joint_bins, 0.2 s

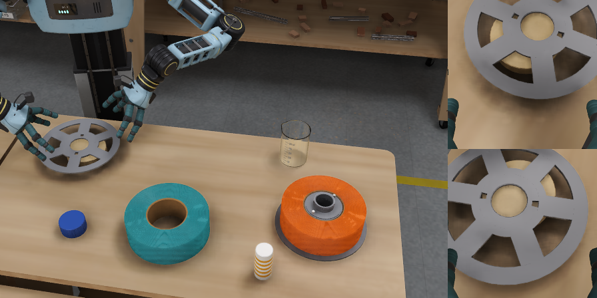R joints 39 25 -27 89 -102 93 -148, 508 -77 91, -4 68 -73, 100 7 1, 112, tips 19 -72 128, 19 74 126, -19 73 127, -19 -72 127. L joints 35 53 -39 116 -98 65 -118, 469 109 94, 22 -64 -74, -95 -32 0, 112, tips 19 72 127, 19 -71 127, -19 -70 128, -19 71 127. Torso joints 832. Base. Camera 1679 304 1089, -73 6 -68, 9 100 -1

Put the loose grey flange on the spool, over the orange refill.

123 134 131 131 134 131 119 255 128 126 127 128 129 128 128 129 128 128 126 128 121 130 124 143 111 121 147 255 128 134 126 128 119 125 128 118 125 128 137 125 128 128 128 128
